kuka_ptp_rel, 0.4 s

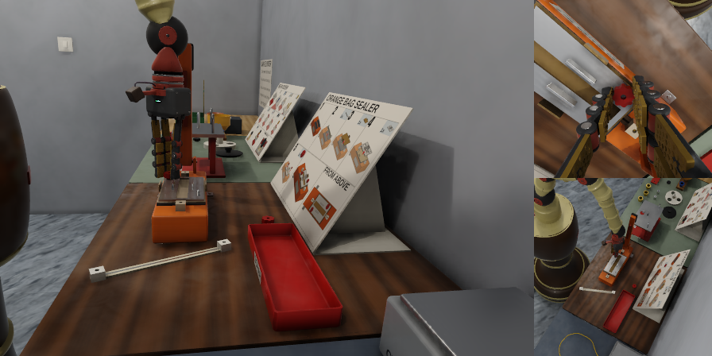R joints 15 16 42 102 0 20 -39, 471 -117 91, -1 0 -100, -40 92 0, 24. Torso joints 259. Base. Camera 242 -908 312, 50 82 -28, 86 -51 5

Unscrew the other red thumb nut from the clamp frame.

PTP_REL {A1 0.13, A2 0.01, A3 0.03, A4 -0.12, A5 0.55, A6 0.14, A7 -47.11}
GRIP(17.5)
